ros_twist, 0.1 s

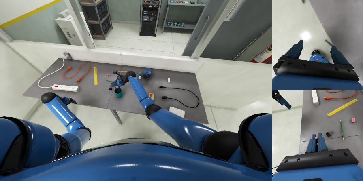R 597 203 185, 10 77 -63, 99 -13 0, 9. L 421 567 121, 18 11 -98, 62 -79 2, 94. Camera 101 0 842, 55 -1 -84, -1 -100 0

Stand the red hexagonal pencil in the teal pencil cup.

right_twist: {linear: {x: 0.001, y: 0.007, z: -0.120}, angular: {x: 0.00, y: 0.00, z: 0.00}}
right_gripper: {position: 0.000}
left_twist: {linear: {x: 0.000, y: 0.000, z: 0.000}, angular: {x: 0.00, y: 0.00, z: 0.00}}
left_gripper: {position: 0.094}
